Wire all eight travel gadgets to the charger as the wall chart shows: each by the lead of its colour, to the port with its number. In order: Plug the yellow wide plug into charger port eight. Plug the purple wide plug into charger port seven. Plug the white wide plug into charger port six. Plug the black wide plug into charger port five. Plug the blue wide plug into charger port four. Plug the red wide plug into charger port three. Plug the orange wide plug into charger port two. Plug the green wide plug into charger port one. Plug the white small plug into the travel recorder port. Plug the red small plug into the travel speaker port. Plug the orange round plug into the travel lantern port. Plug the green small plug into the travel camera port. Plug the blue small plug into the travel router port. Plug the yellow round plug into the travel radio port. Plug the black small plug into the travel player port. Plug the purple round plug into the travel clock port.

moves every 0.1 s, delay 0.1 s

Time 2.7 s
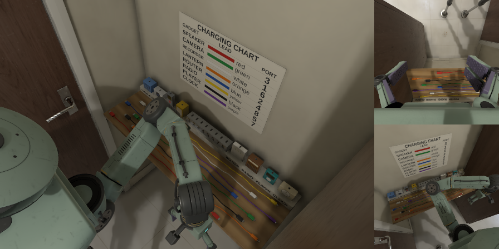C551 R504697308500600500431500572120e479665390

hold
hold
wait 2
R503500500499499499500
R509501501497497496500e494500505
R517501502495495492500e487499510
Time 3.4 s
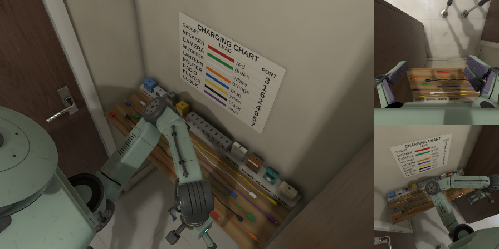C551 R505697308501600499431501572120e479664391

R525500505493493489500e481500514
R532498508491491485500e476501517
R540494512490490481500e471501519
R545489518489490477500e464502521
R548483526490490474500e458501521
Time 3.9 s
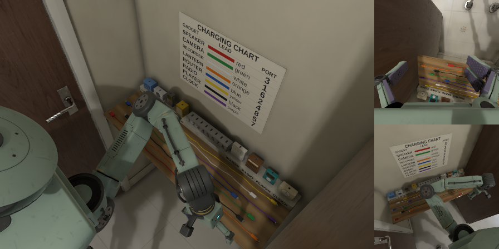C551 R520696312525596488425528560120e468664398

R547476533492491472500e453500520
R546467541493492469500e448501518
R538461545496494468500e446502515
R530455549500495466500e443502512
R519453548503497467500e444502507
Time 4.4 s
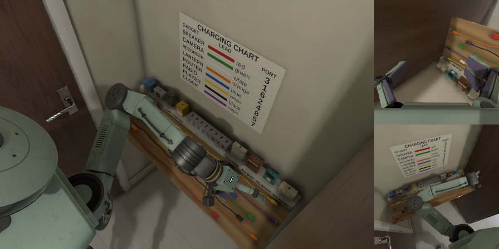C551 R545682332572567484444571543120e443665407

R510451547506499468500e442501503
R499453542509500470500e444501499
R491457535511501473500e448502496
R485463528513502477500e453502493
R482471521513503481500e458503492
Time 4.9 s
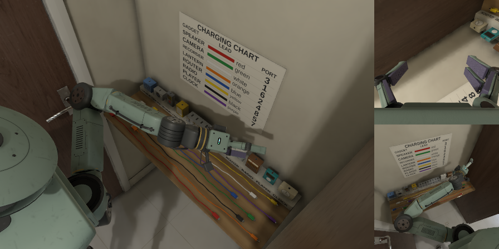C551 R548657355597520490488584553120e413665408

R481477516513503485500e463502491
R483483511511503489500e471502492
R485488507510502491500e477502492
R489493504507502494500e484502494
R493496502504501496500e490502497
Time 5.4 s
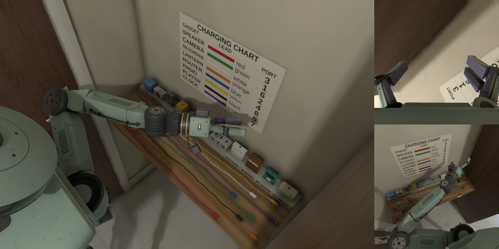C551 R538646363599497487511569571120e395665402

R497498501502501498500e496502499
Re499501500
R500500500500500500500
hold
hold
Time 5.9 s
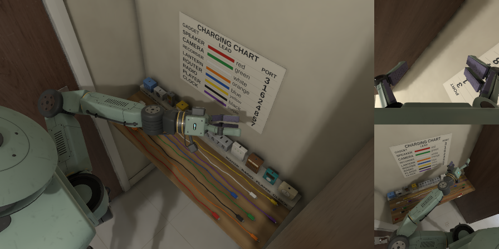C551 R536645363599494485515565574120e392665401

R501499500
R500496499502501498500
R499491496504504496500e500501500
R498487494507506494500e499499499
R497484491510508491500e500500500
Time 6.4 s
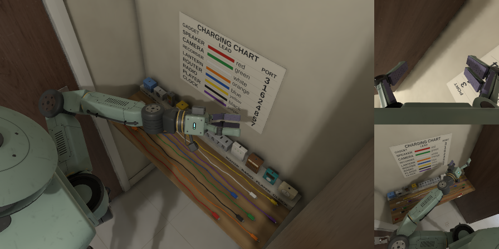C551 R536642362598491481520562576120e392666402

R495484488513510490500
R492487485516512490500
R489490483520514489500e500503502
R487498483522515491500e501504502
R485509484526515493500e501503501
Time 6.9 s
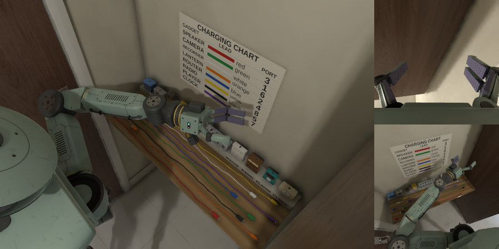C551 R532635354588483456547530583120e392666402

R484521488528516496500e500502501
R483533494530515499500e501501501
R483544502532514503500e501501501
R482551513532513507500e501499500
R481557524532511510500e501499500
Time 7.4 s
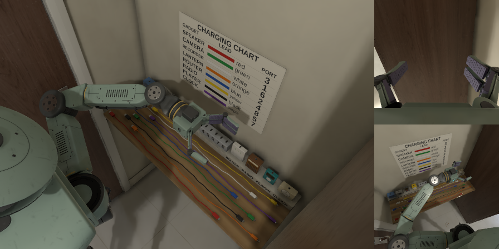C551 R523652351572515432569486571120e392667402

R480559534532509513500e501498500
R478557542530506516500e502498500
R476551547527503517500e501497499
R475545549525501517500e501499500
R474538550523500517500e502498500
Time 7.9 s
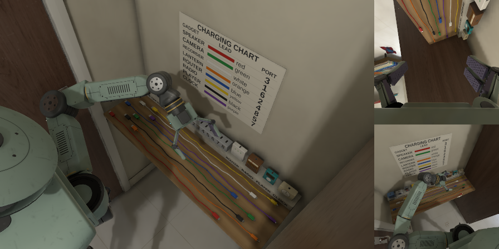C551 R510682373552566446583474549120e392668402

R475529545519499516500e502497500
R477522540516498515500e502497500
R481515531512498512500e502498500
R486510522509499508500e501497499
R492505512505499505500e501497499
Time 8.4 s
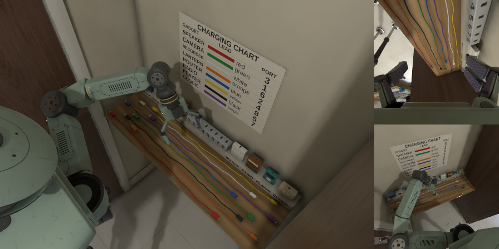C551 R498695394533590470588483545120e392668403

hold
R500500500501500501500
R500500500
hold
R500500501500500500460
R495502511501498501460
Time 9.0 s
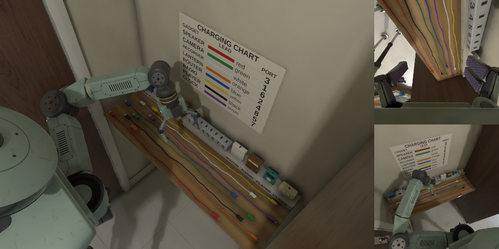C551 R496696396530592473588485545120e392668402

R489505522502497503460
R484507531503495505460
R482508537504494506460
R481508539504494506460
R481508539504494506460
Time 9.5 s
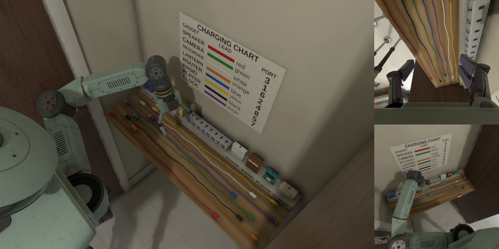C551 R490699409525594479586488550093e390667401

R480508539505494507460
R481508538505494507460
R481508539505493506460
R481508539505493506465
R480508538504494507500e504500502
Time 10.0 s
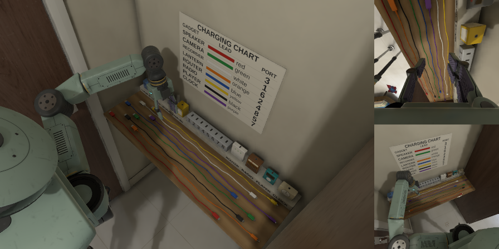C551 R479703430516598488580494560047e390664400

R481508538504494507500
R482511538505494506500
R483515536505495506500
R485524531504495505500
R488533526503496504500
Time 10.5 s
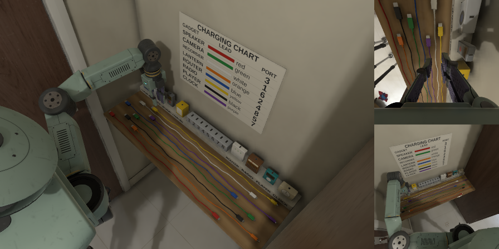C551 R468709451504600497573499568021e393665401

R493534516502498502500
R497529506502499501500
R499517500
R500506500
hold
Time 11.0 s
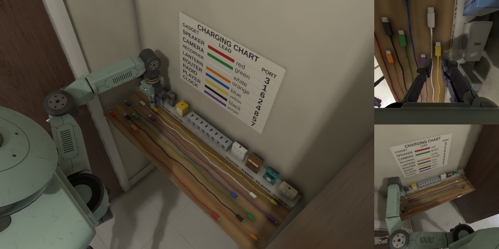C551 R464724458500600500570500571021e392671403

hold
R502508500500499500500
R503516501
R502519501500499500500
R501517501
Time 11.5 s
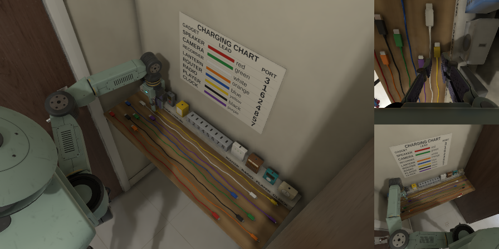C551 R465729459500600500570500572021e392672404

R500514501
R501511500
R500506500
R500503500500500500492
hold
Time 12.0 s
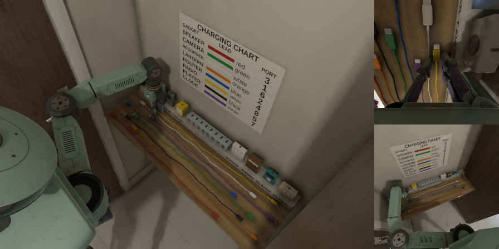C551 R465734459500600500569500572021e392675405

hold
hold
R500503500500500500495
hold
R501501500
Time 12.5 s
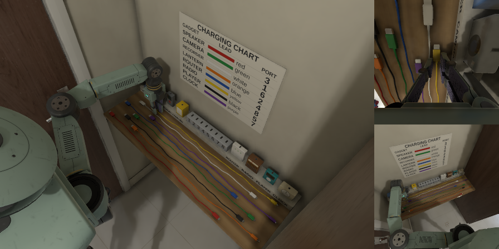C551 R465734459500600500569500572015e392675405

R501493500500502500500
R500484498500507500500
R499485494499519500500
R499493490498530500500
R499499490497536500500
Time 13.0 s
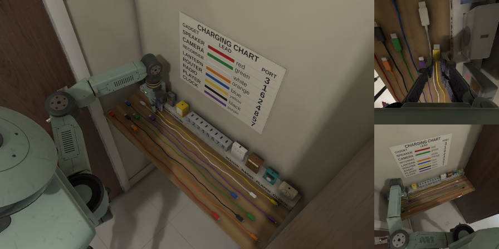C551 R465729457500600499583501556015e392673404

R498499491497537500500
R496499492497538500500
R496499494498538500500
R496499497498538500500e499509502
R497499498497538500500
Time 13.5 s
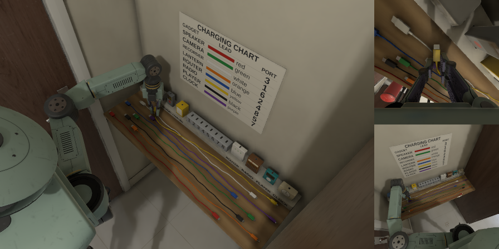C551 R463728453498600496599502488015e391676404

R498500500497538500500
R499500501498535500500
R502504503499527500500
R504508505499518501500
R503506504500509501500
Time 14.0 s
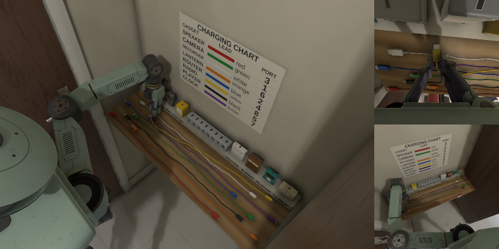C551 R463729453494600494574500433015e392679406

hold
hold
hold
R503501503499500499500
R505501506
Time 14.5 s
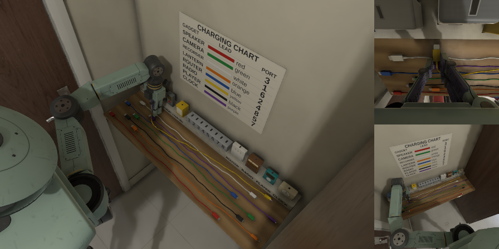C551 R463730454493600494571501430015e393680407

R506501506
R505500505
R503498504
R502497502
R502494502501500499500
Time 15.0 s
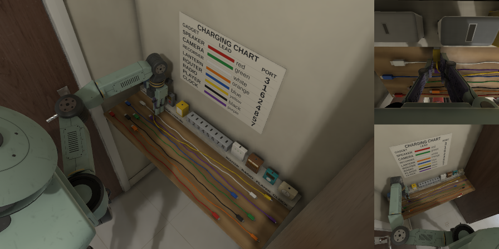C551 R466730457494600493571499429015e397680408

R503492502
R503491503502499498500
R504491504503500497500
R504490504504500495500
R505489505506500494500
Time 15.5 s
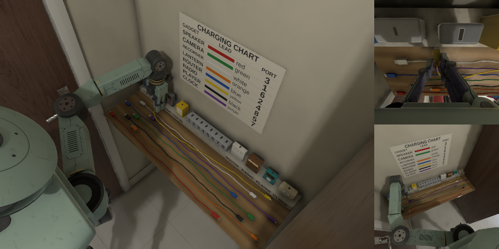C551 R467726458496600495571500429016e397679408

R506491506507500494500
R507493506506500494500
R504496504504500495500
R501497501501500498490
R496490495500501500500
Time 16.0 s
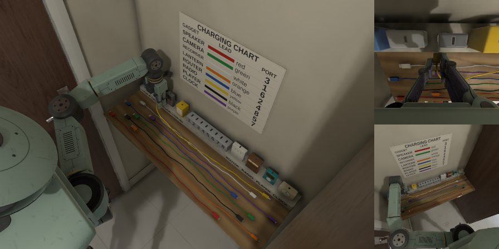C551 R469723460505600504571500429015e393678406

R493480488499505501500
R500470480497514504500
R512467472496524506500
R529475467497529507500
R541484464499531506500
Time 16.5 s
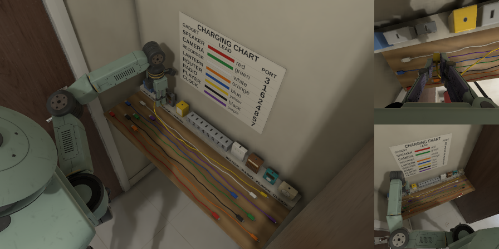C551 R471709450499600500550500413015e395672405

R547488462499532505500
R548489463499531504500
R549489465499531504500
R551489466499531505500
R553492466501533506500
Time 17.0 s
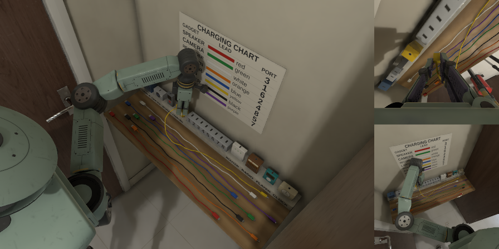C551 R498703430490599502492501400015e416666409

R554497466503535508500
R554503468505536509500
R555507469507535510500
R553508470508524505500
R547509471507512499500
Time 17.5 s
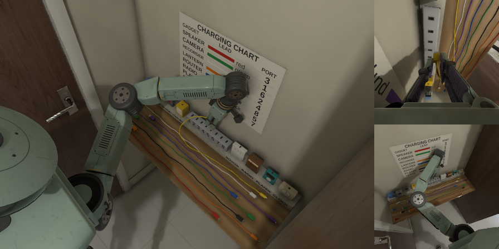C551 R528703412479596520433501426015e449662405

R532512480504505497500
R518515490502501497500
R507511497
R501504499500500499500
hold
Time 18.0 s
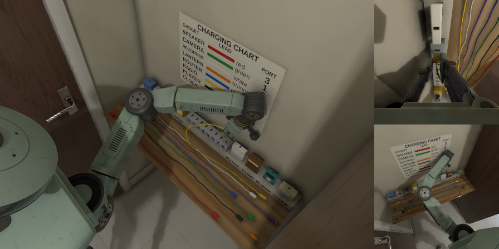C551 R541709405484595527428507431015e462664401

hold
hold
hold
R500503500501500502500
R500506500503500503500
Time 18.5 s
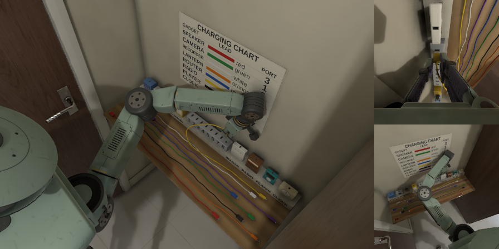C551 R541709405484595527428507431015e462664401

R500506500
R500503500
R500503501
R500504500
R500505500
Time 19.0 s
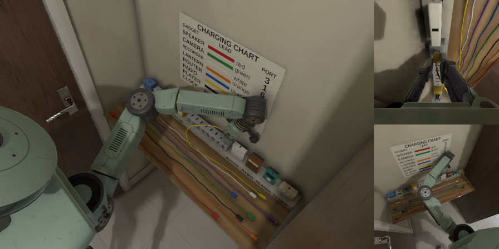C551 R541711405481594529428507431015e463665401

R500507500
R500511501
R500514502
R500515503
R499514503
